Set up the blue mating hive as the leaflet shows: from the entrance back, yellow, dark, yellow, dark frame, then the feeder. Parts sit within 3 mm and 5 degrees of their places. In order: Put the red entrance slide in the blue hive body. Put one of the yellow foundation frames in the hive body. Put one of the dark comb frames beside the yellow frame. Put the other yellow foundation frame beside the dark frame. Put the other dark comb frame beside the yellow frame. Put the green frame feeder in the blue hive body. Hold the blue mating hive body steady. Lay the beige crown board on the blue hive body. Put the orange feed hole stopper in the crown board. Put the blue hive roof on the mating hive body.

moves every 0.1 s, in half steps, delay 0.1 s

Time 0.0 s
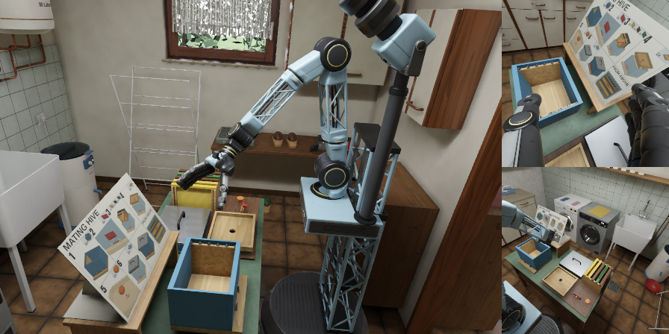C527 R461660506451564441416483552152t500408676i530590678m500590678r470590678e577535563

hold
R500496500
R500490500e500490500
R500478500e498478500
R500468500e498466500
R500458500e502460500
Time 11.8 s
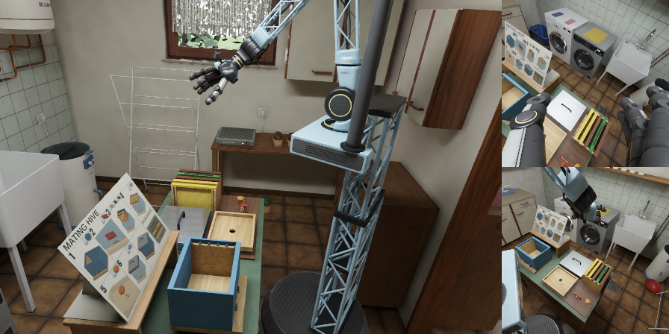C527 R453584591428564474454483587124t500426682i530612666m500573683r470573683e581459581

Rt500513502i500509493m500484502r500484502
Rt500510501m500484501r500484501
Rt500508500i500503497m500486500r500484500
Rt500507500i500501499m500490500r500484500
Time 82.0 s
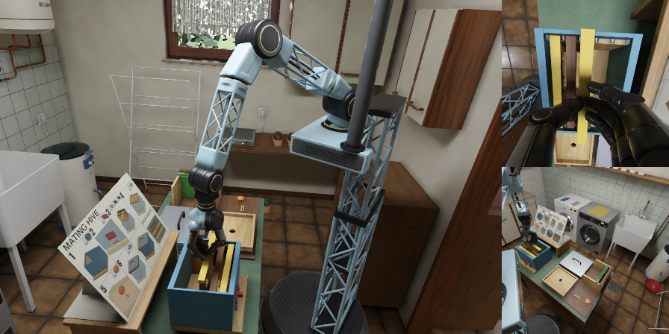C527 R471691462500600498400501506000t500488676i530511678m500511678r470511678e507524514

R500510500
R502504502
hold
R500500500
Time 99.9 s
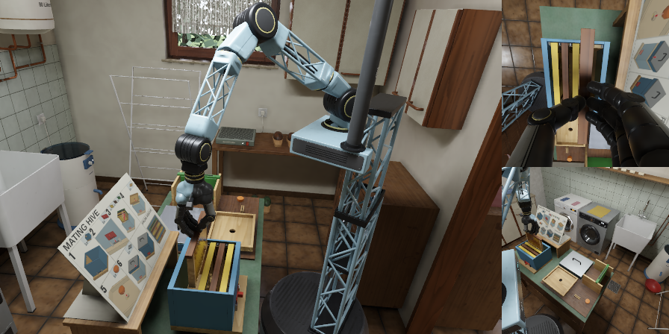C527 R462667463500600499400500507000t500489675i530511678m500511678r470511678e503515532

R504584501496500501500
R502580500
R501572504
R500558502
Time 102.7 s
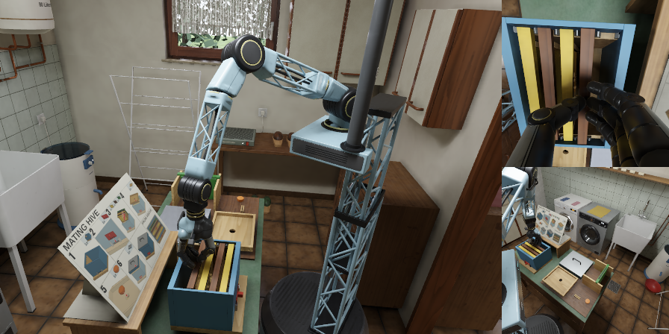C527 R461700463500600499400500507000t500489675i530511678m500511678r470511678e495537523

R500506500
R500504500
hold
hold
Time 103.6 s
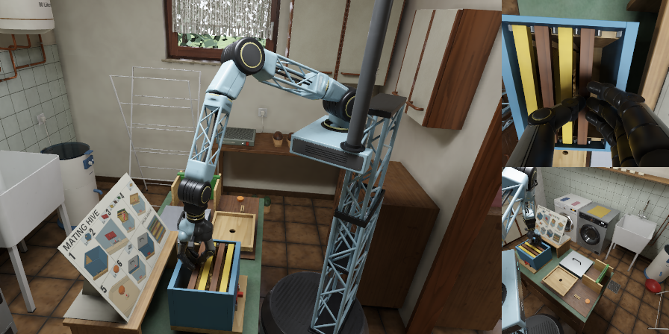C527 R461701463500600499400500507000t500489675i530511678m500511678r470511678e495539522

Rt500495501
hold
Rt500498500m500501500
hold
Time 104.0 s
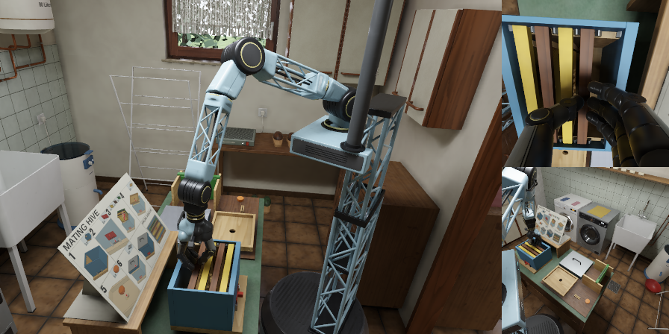C527 R461701463500600499400500507005t500485676i530513678m500513678r470513678e495539522

hold
hold
hold
hold
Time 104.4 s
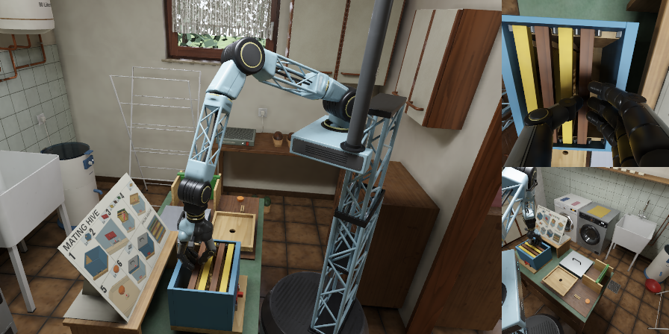C527 R461701463500600499400500507006t500484676i530513678m500514678r470513678e495539522

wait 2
R502484500t500499500i500502500m500501500r500502500
R501464504t500498500m500502500
R499438516500506502500i500502500r500502500
R496426536499512504500
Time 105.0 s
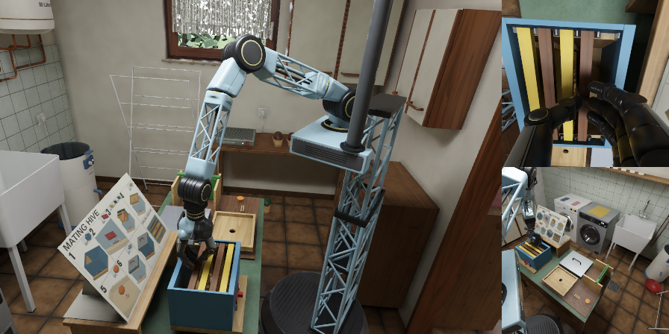C527 R461698463500600499400500507008t500483676i530514678m500514678r470514678e496536523

R489438567498520508500
R487462595498528510500
R486482610495532511500
R486490612495534513500
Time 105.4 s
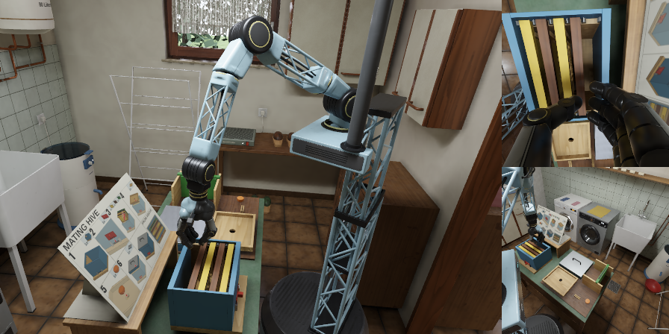C527 R460686476494600498402495520010t500482676i530515678m500515678r470515678e501521528

R487494614497534514500
R488492612497534514500
R486492612497534512500
R485494614497534512500
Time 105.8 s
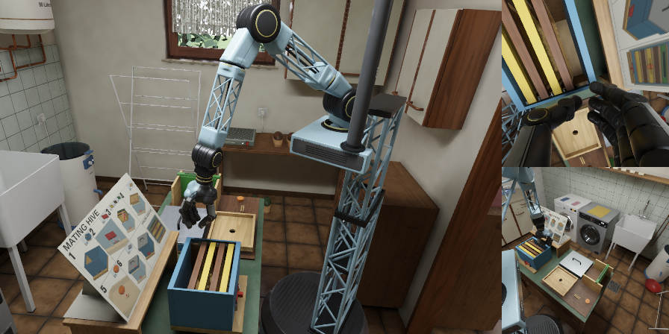C527 R457685498484599497411487543010t500482676i530515678m500515678r470515678e507512530

R485496614498532510500
R488498612498532510500
R486500612496530507500
R486500612497530505500
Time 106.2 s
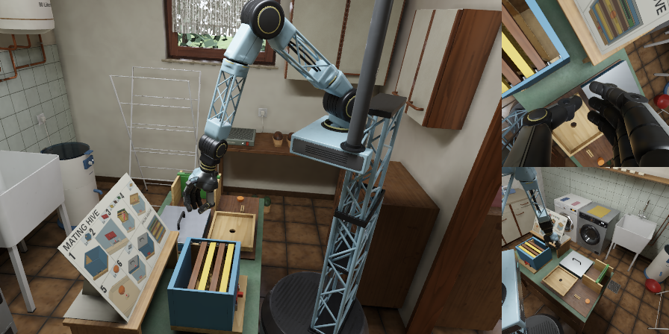C527 R454684522477597499425483563010t500482676i530515678m500516678r470515678e509508531

R485502614497530503500
R486502612497528503500
R486504610498526502500
R486506612496526499500
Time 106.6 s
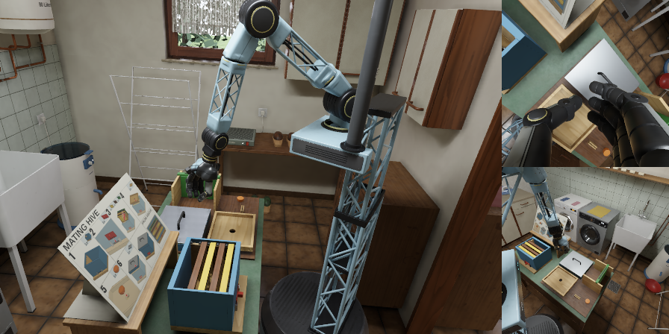C527 R451684545474597501440483578010t500482676i530515678m500516678r470515678e505508541

R487508614497526497500
R486508612495526495500
R485508605495524495500
R486510603495522495500
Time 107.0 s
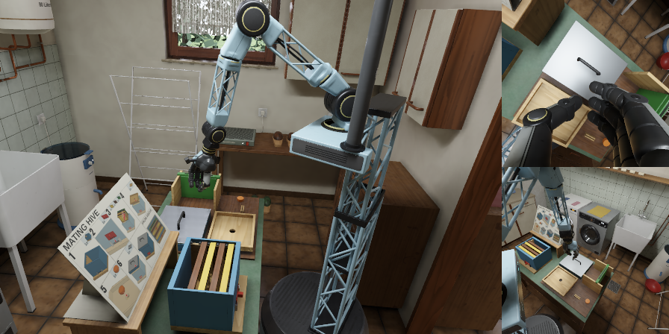C527 R449686568476597503455486588010t500482676i530515678m500516678r470515678e500509561

R488510604495520495500
R488510604495522493500
R487510608495522493500
R486510610493522492500
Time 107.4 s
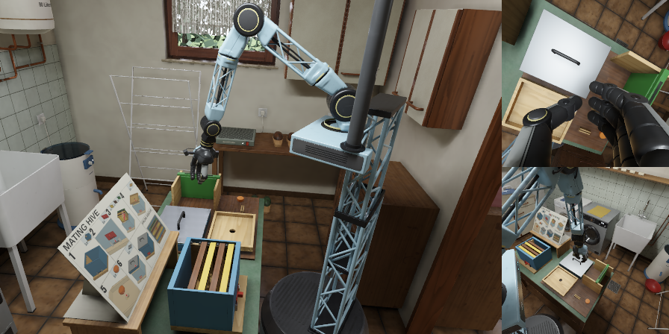C527 R446688589481598504469491595010t500482676i530515678m500516678r470515678e499511584

R486512612493522494500e513526626
R486512612495524495500e516530616
R486510612495524493500e518532606
R486510610495524493500e519534598
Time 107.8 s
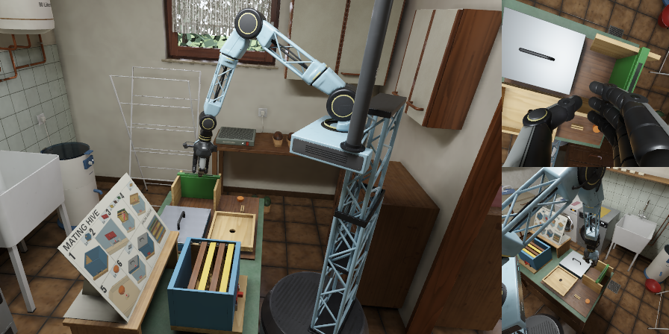C527 R444690612486599502485495599010t500482676i530515678m500516678r470515678e501517608

R485514607495522493500e517540590
R484520603495520493500e514546579
R480530582496516491500
R478542553496512489500
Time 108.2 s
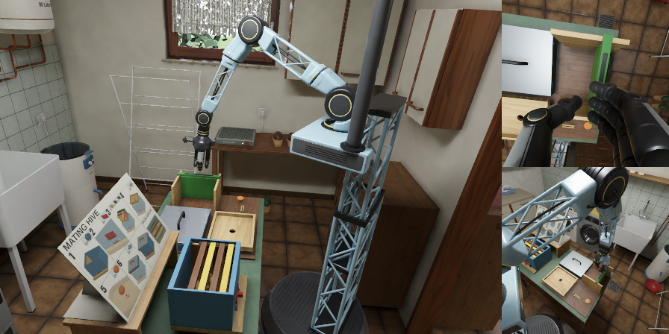C527 R441693635492600501501499600010t500482676i530515678m500516678r470515678e504525627

R482542525498506489500
R488532510
R493518503500500498500
hold
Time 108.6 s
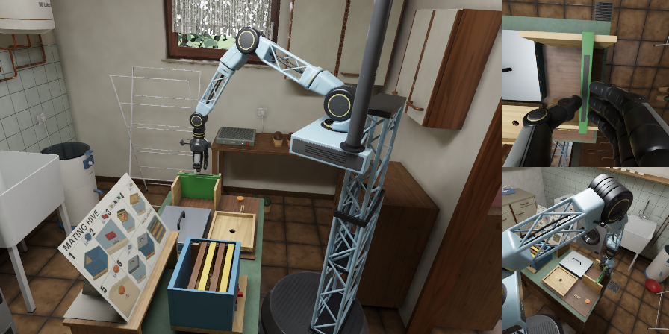C527 R438701642499600499506501600010t500482676i530515678m500516678r470515678e502536632

hold
hold
hold
R500500500
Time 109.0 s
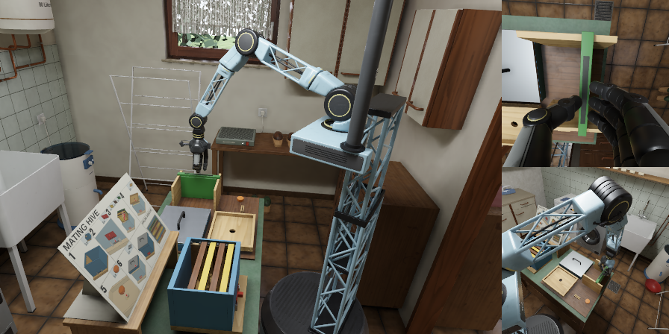C527 R437702642499600499506501600010t500482676i530515678m500516678r470515678e501537632

hold
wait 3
R500502500
R500504500
R500506500500500498500
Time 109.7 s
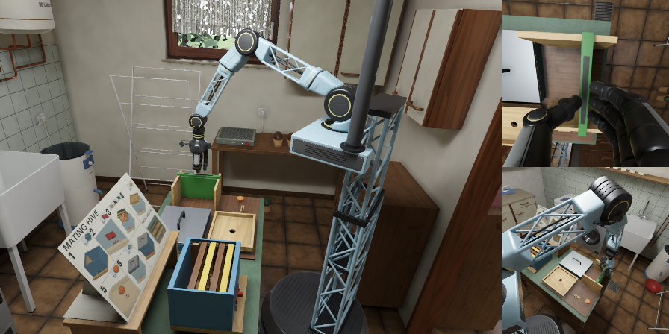C527 R437702642499600499506501600010t500482676i530515678m500516678r470515678e501537632

R500506500
R500508498
R500508500502500500500
R500508500
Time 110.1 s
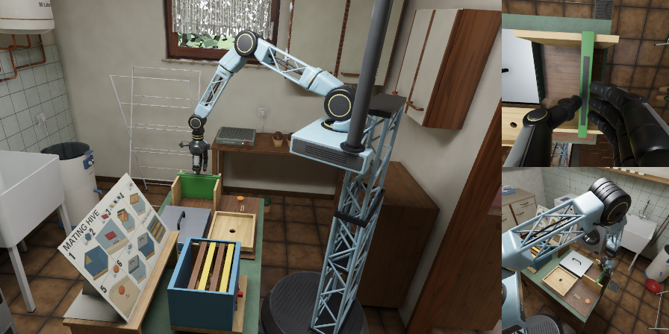C527 R437703642500600499506501600010t500482676i530515678m500516678r470515678e500538632

R500508500
R500508500
R500508502
R500508500
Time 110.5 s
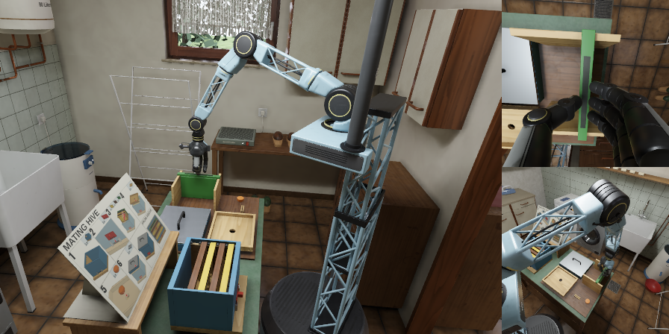C527 R437705642500600500506500600010t500482676i530515678m500516678r470515678e499539631

R500508500
R500508500
R500508500
R500508500
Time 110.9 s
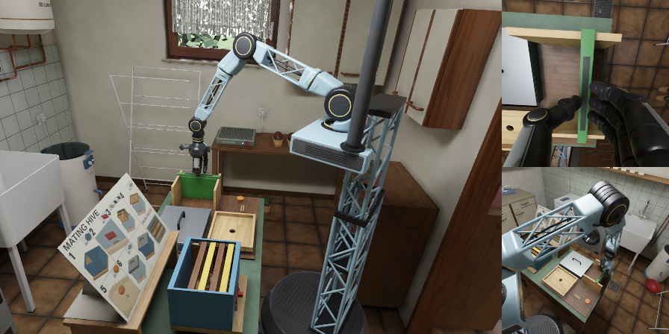C527 R437707642500600500506500600010t500482676i530515678m500516678r470515678e499541631

R500508500
R500500500
hold
Rt500500501
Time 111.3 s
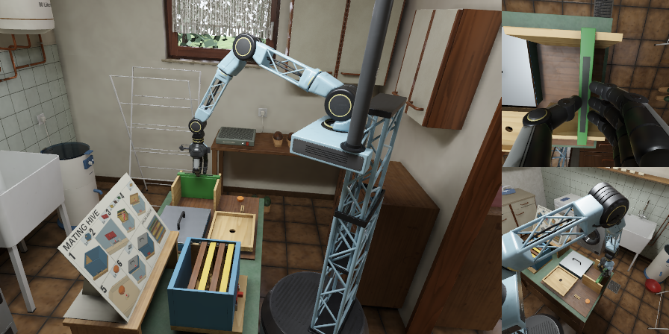C527 R437707642500600500506500600010t500482675i530515678m500515678r470515678e498541631

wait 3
Rt500502500i500499500m500498500r500499500
Rt500505500i500495500m500495500r500496500
Rt500506500m500494500
Ri500500499m500499500r500500501
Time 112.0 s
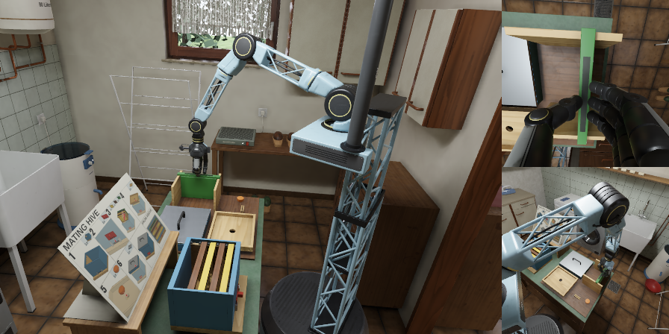C527 R437707642500600500506500600007t500484677i530514679m500514679r470514678e498541631

Rt500507499i500501499r500501500
R502504500t500508497i500495499m500494498r500496499
Rt500514493i500490498m500489496r500491497
Rt500519490i500487496m500486495r500488496
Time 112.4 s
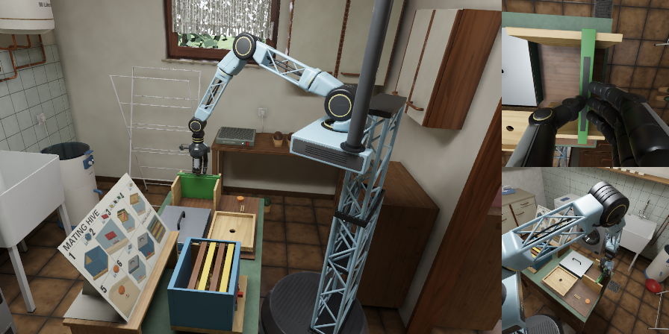C527 R437707642500600500506500600000t500489676i530512678m500512678r470512678e499541631

hold
Rm500488495
Rr500490495
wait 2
R500490498
R500474498
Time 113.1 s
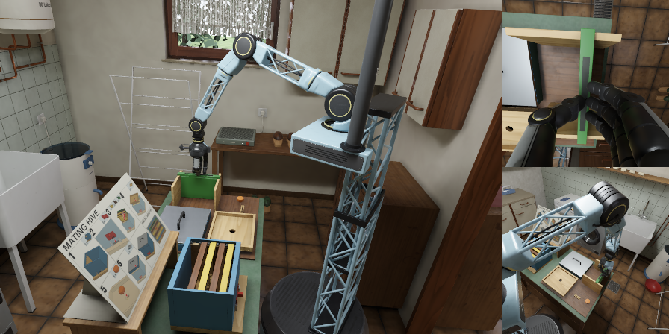C527 R437707642500600500507500600000t500489676i530511678m500511678r470511678e499541631

R500446500
R502420502
R500398502
R500388502
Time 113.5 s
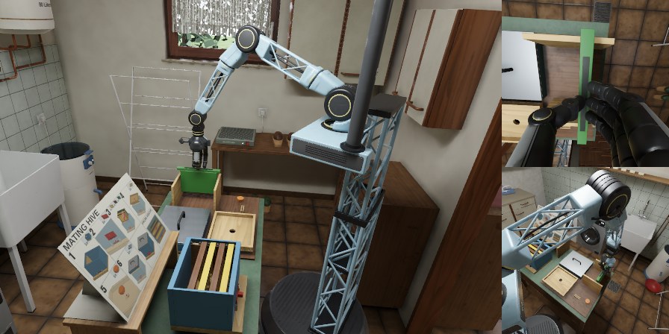C527 R437695642499600500506500600000t500489676i530511678m500511678r470511678e501533630

R500386500e546424498
R500386500
R501386494
R503390484498496500500
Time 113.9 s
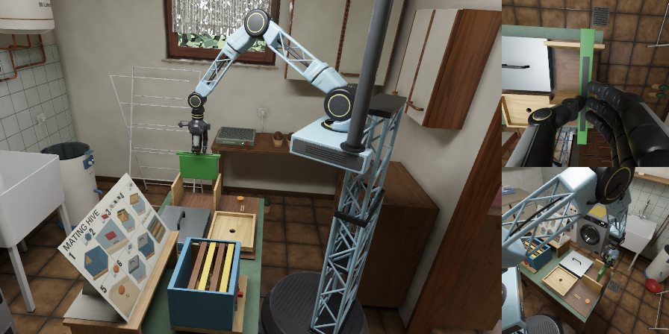C527 R437672642499600501506499600000t500489676i530511678m500511678r470511678e510517628

R512408455498488500500
R520432427500482498500
R525462403500476498500
R528484391500472498500e510468461
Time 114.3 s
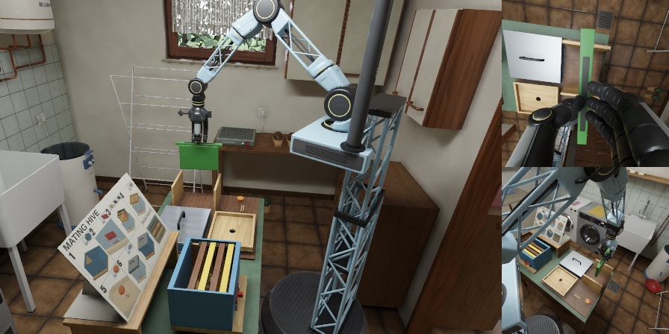C527 R440655632499600501497499600000t500489676i530511678m500511678r470511678e518503622

R530496390498472500500e506476464
R532498392498472500500e503478460
R530498390498472500500e499478457
R531498388500472498500e497482456
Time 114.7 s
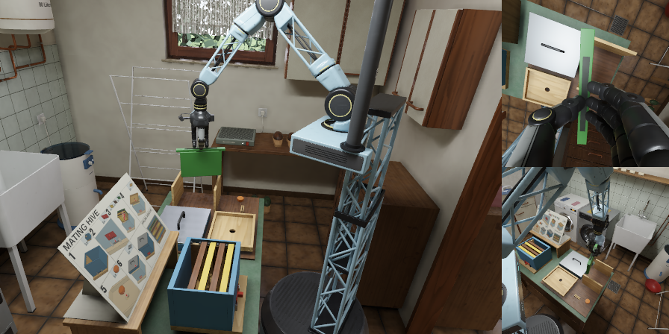C527 R446654609499600500477500597000t500489676i530511678m500511678r470511678e520496613

R530496390500472498500e498482454
R532498392498472500500e498486452
R530498392498472500500e498488452
R530498390498472500500e496490452
